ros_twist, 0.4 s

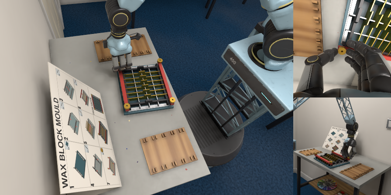R 592 -331 871, 0 0 -100, 9 100 0, 23, tips 0 -25 176, 30 22 178, 0 22 178, -30 20 178. Camera 836 243 1610, -32 -40 -86, -88 46 11

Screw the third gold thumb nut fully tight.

twist: {linear: {x: 0.001, y: -0.001, z: -0.002}, angular: {x: 0.01, y: 0.00, z: -0.88}}
gripper: {position: 0.005}
thumb: {thumb_x: 0.000, thumb_y: 0.021, thumb_z: -0.006}
index: {index_x: 0.000, index_y: -0.012, index_z: -0.002}
middle: {middle_x: 0.000, middle_y: -0.014, middle_z: -0.003}
ring: {ring_x: 0.000, ring_y: -0.013, ring_z: -0.002}
